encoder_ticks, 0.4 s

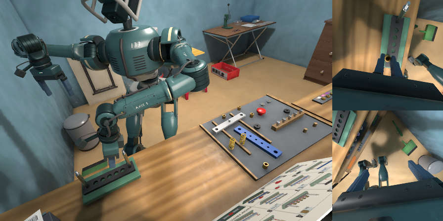R joints 126 66 -102 126 -66 98 -119, 329 -255 310, 0 0 -100, 0 -100 0, 110. L joints 90 24 -99 86 90 -67 5, 528 44 134, 14 -20 -97, -84 -55 0, 17. Torso joints 329. Base. Camera 829 379 623, -76 -24 -60, -21 97 -13
3486,2797,885,3486,1301,3167,692,110,3077,2320,918,3024,3067,1286,2106,17,329,0,0,2048

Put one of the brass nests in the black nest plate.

3485,2797,884,3488,1299,3165,692,110,3029,2127,908,2798,3056,1312,2125,9,330,0,0,2048
